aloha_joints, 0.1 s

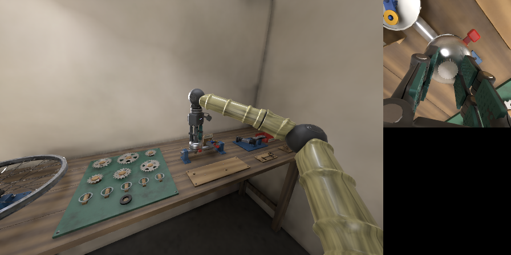R joints 110 39 91 86 105 104 -172, 802 -187 132, 0 1 -100, -67 74 1, 34. Torso joints 396. Base. Head -12 19. Camera 143 -21 436, 92 -20 -33, -21 -98 0
[1.914, 0.674, 1.591, 1.507, 1.832, 1.814, -3.010, 0.30, 0.396, 0.000, 0.000, 0.000, -0.211, 0.339]

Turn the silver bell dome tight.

[1.914, 0.675, 1.590, 1.506, 1.832, 1.814, -3.010, 0.30, 0.396, 0.000, 0.000, 0.000, -0.208, 0.339]
